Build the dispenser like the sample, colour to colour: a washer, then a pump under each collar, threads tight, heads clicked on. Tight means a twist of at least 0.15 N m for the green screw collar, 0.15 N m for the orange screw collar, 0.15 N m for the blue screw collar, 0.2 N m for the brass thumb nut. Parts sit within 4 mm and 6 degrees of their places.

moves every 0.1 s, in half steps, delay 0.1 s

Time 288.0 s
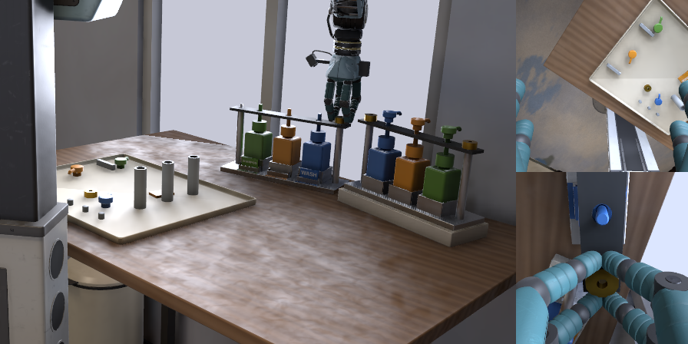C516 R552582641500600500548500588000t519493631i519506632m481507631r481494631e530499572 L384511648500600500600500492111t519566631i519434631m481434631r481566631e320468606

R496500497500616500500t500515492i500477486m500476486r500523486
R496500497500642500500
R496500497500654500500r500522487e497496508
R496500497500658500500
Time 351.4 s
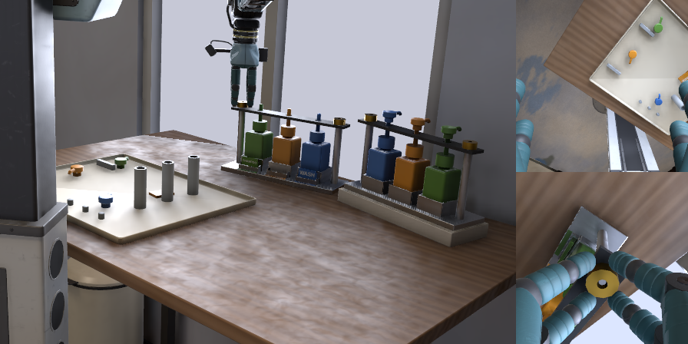C516 R497582672500600500493500600006t519489631i519512631m481511632r481488631e504506598 L384511648500600500600500492111t519566631i519434631m481434631r481566631e320468606

Rt500505500i500495500m500500499r500505500
Rt500504500i500495500m500501499r500505500
Rt500503498i500495497m500492496r500506497
Rt500505497i500490495m500486495r500510495
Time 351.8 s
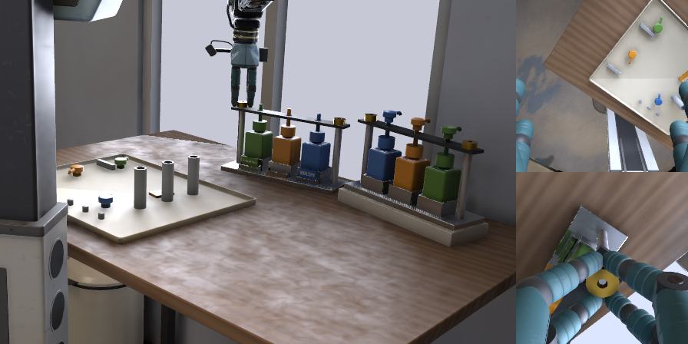C516 R497582671500600500494500600000t519494631i519508632m481509631r481493631e504506598 L384511648500600500600500492111t519566631i519434631m481434631r481566631e320468606

R498500498500508500500t500506496i500489494m500486494r500510494
R496500497500550500500t500507496i500488493m500487494r500512493
R496500497500598500500t500508496i500486493m500486493r500514493
R497500495500636500500i500485492m500485492r500515492
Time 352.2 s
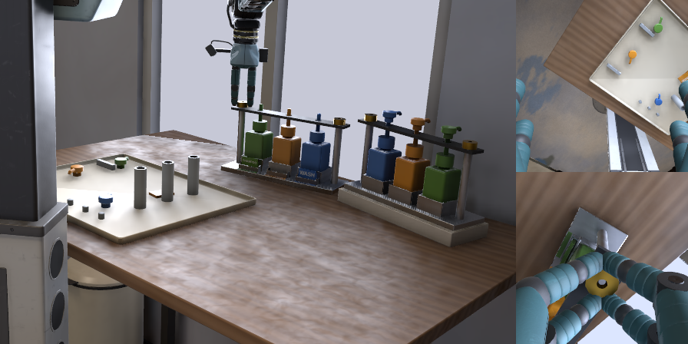C516 R497582672500600500514500599000t519496629i519504629m481503629r481496629e504506598 L384511648500600500600500492111t519566631i519434631m481434631r481566631e320468606

R497498495500654500500t500508496i500486492m500485492r500514492
R497498495500662500500t500509495i500484491m500483490r500516491
R497498495500664500500t500510494m500481489r500517490
R496498497500664500500
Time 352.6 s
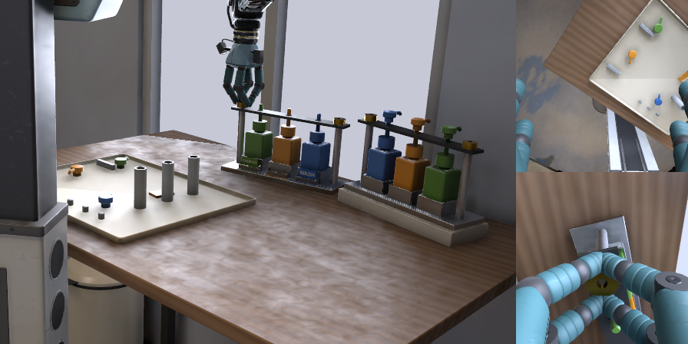C516 R497582672500600500584500555000t519497629i519503629m481504629r481497629e504507598 L384511648500600500600500492111t519566631i519434631m481434631r481566631e320468606

R496500497500664498500t499510495i500483490
R496500497500664498500
R497500495500664498500
R497500495502664498500e500492502
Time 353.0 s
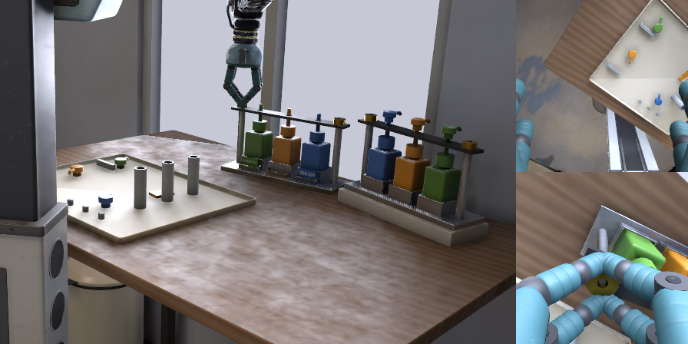C516 R497582672500600500595500469000t519498628i519504629m481504630r481497629e503507598 L384511648500600500600500492111t519566631i519434631m481434631r481566631e320468606

R497500495502664500500
R497500495502664500500
R497498495500662500500
R497498495500662500500
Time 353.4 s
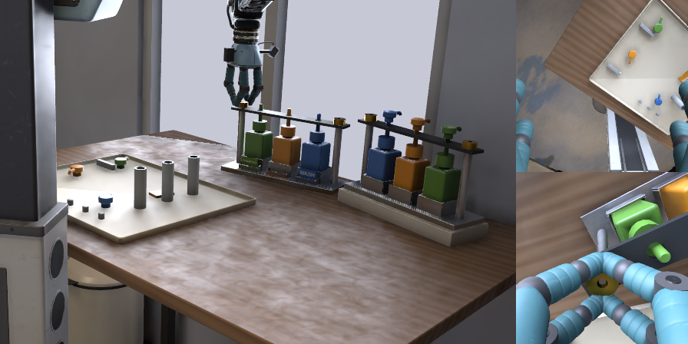C516 R497582672500600500536500407000t519497629i519504629m481504630r481497629e504506598 L384511648500600500600500492111t519566631i519434631m481434631r481566631e320468606

R497500495500662500500
R497500495500664500500
R497500495500664500500
R496498497500664500500
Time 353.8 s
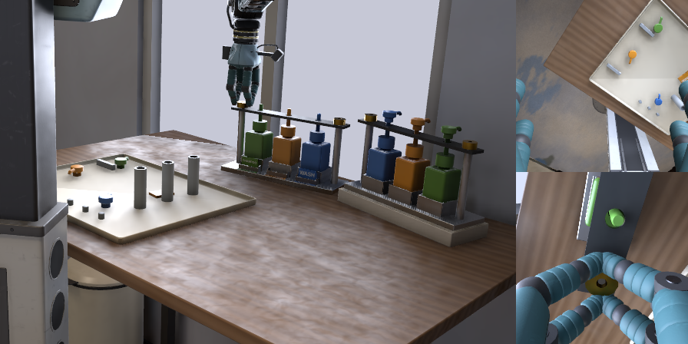C516 R497582672500600500450500413000t519497629i519504629m481503630r481497629e504506598 L384511648500600500600500492111t519566631i519434631m481434631r481566631e320468606

R496500497500664500500
R496500497500664500500
R497500495500664500500
R499500496500664500500
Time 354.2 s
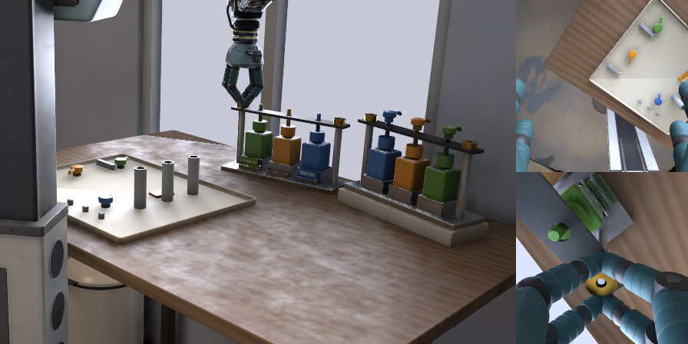C516 R497582672500600500401500485000t519496629i519504629m481503630r481497629e504506598 L384511648500600500600500492111t519566631i519434631m481434631r481566631e320468606

R499500496500664500500
R499500496500662500500
R499500496500654500500
R499500496500614500500
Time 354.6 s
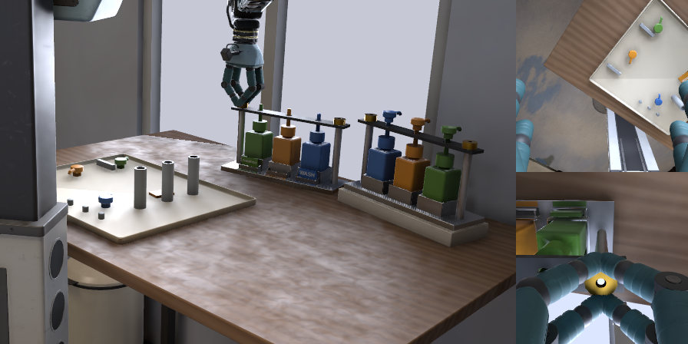C516 R497582672500600500425500567000t519495630i519504629m481504630r481497629e504507598 L384511648500600500600500492111t519566631i519434631m481434631r481566631e320468606

hold
hold
R497500495502508500500
hold
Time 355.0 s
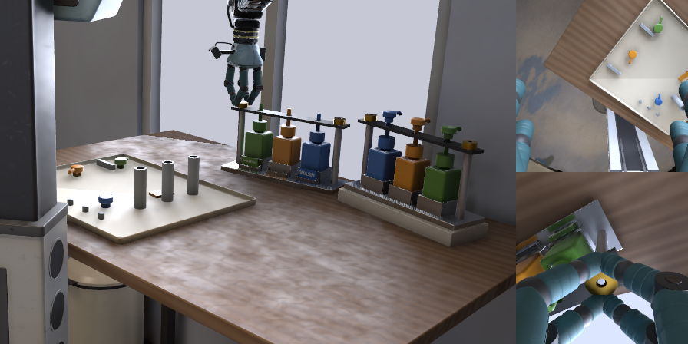C516 R497582672500600500447500585000t519496629i519504629m481504630r481497629e504507598 L384511648500600500600500492111t519566631i519434631m481434631r481566631e320468606

hold
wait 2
Rt500509496i500486492m500484491r500513493
Rt500496499i500500498m500499497r500499498
Rt500483502i500517502m500516501r500482502
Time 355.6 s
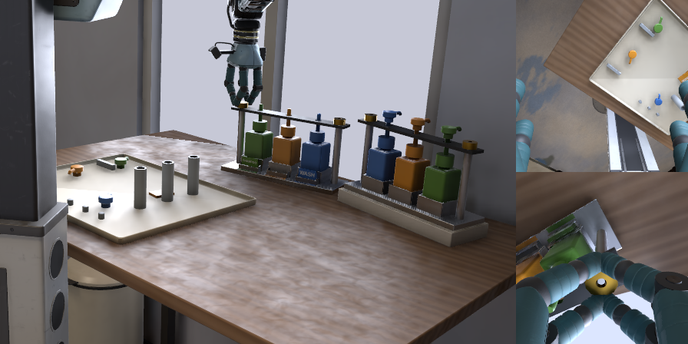C516 R497582672500600500448500585000t519495629i519503629m481504630r481497629e504507598 L384511648500600500600500492111t519566631i519434631m481434631r481566631e320468606

Rt500478502i500523503m500523502r500476503
Rt500480502i500525503m500524502r500475503
Rt500491500i500513501m500513501r500485501
Ri500505500m500505500r500495500
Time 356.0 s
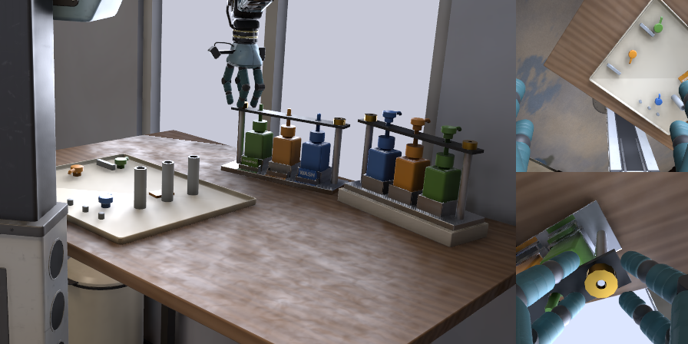C516 R496582672500600500448500585037t519473631i519526631m481526631r481473631e504507598 L383511648500600500600500492111t519566631i519434631m481434631r481566631e320468606

hold
R500494498500494500500r500502500
R501480496500482498500
R501474496498454498500r500501500
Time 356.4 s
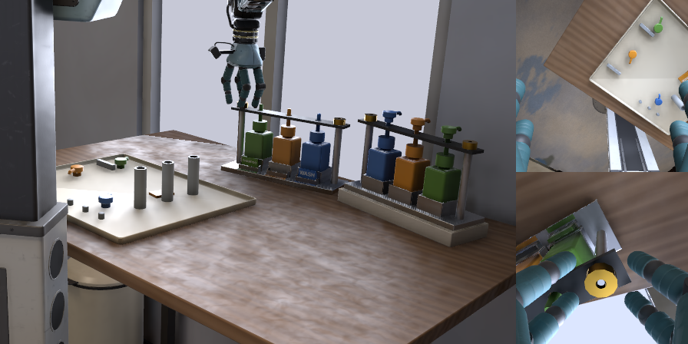C516 R497581672500600500445500584038t519473631i519527631m481527631r481473631e504506598 L384511648500600500600500492111t519566631i519434631m481434631r481566631e320468606

R501478494498416498500
R503488496496384497500
R503496494496366497500
R503500496496358497500
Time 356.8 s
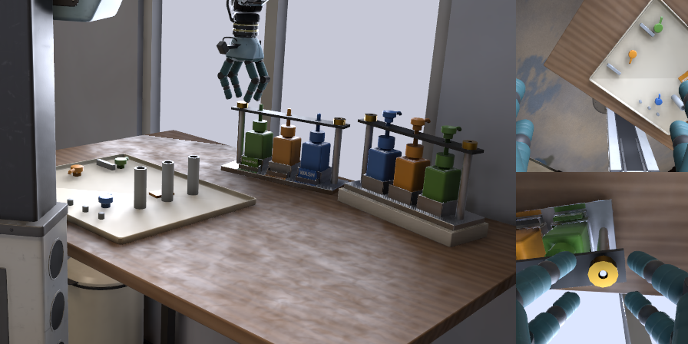C516 R497579671502600499411502545038t519473631i519527631m481527631r481473631e505505598 L383511648500600500600500492111t519566631i519434631m481434631r481566631e320468606

R503500494494354497500
R503500494494354497500
R503500494492354497500
R503500494492354499500
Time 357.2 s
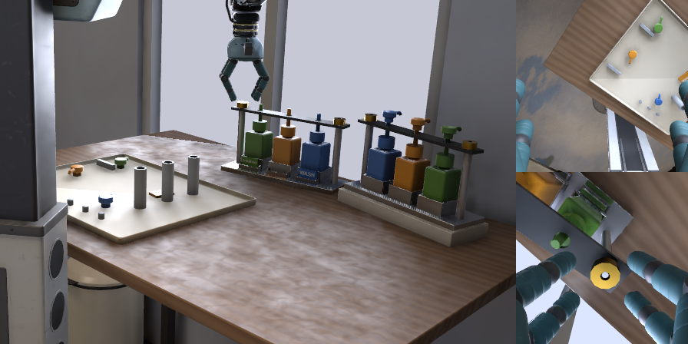C516 R498579671504600498406503467038t519473631i519527631m481527631r481473631e505505598 L384511648500600500600500492111t519566631i519434631m481434631r481566631e320468606

R503500496492354499500
R503498496490354500500
R503498496490354500500
R501498494490354500500
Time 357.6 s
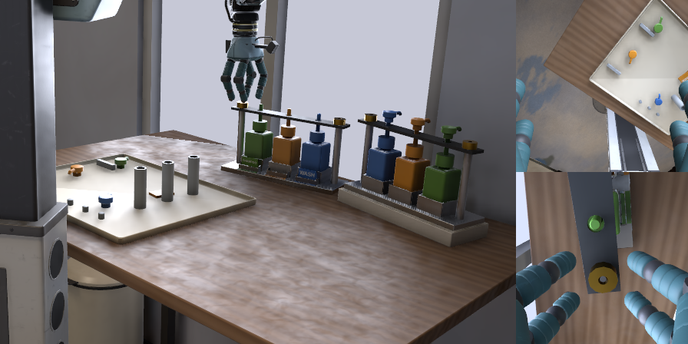C516 R498578671506600497457500409038t519473631i519527631m481527631r481473631e504504598 L384511648500600500600500492111t519566631i519434631m481434631r481566631e320468606

R501500494490354500500
R501500494488354500500
R503500496488356500500
R503500496486356502500
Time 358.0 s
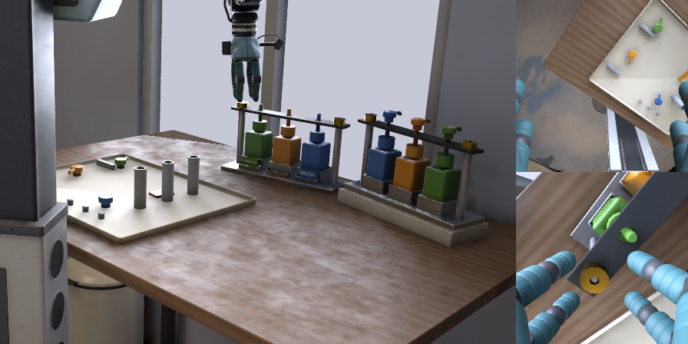C516 R499578670508600496535494407038t519473631i519527631m481527631r481473631e504504598 L384511648500600500600500492111t519566631i519434631m481434631r481566631e320468606

R503500496486356502500
R503500494485354504500
R503500494483354503500
R505498495483354503500
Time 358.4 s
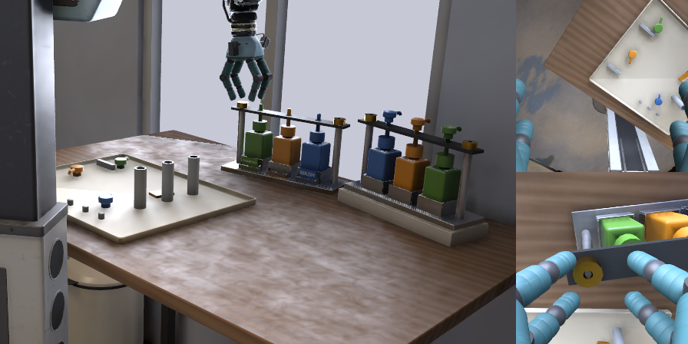C516 R499578670510599495591489460038t519473631i519527631m481527631r481473631e503504599 L383511648500600500600500492111t519566631i519434631m481434631r481566631e320468606

R503498494483356503500
R503498496481356503500
R503500494481356505500
R503500496479358505500
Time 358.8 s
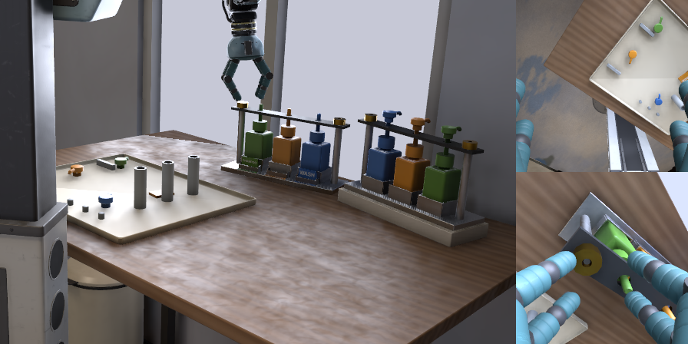C516 R500578670513599494592490538038t519473631i519527631m481527631r481473631e503504599 L384511648500600500600500492111t519566631i519434631m481434631r481566631e320468606

R503502494481362505500
R503510496483384503500
R501522496488418502500
R501526496494454501500
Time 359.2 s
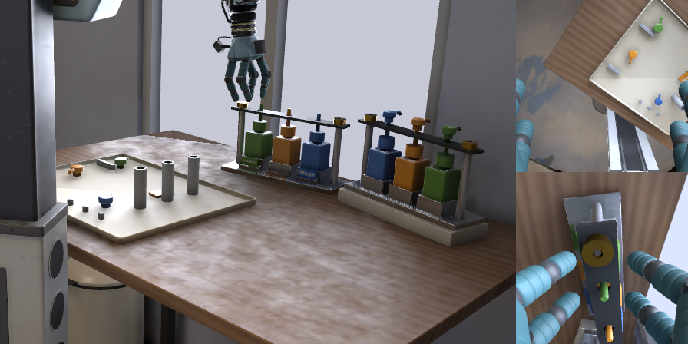C516 R501579670514599494549498587038t519473631i519527631m481527631r481473631e502504599 L384511648500600500600500492111t519566631i519434631m481434631r481566631e320468606

hold
hold
hold
R499502496500500500500
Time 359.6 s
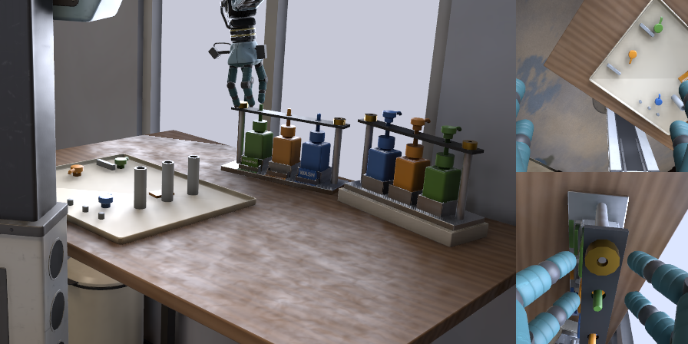C516 R501581670515599494541499591038t519473631i519527631m481527631r481473631e501505600 L384511648500600500600500492111t519566631i519434631m481434631r481566631e320468606

R499500496
Rt500505500i500494500m500494500r500505500
hold
Rt500505500i500494500r500505500
Rt500505500i500494500m500494500r500505500
Rt500505500i500494500m500494500r500505500
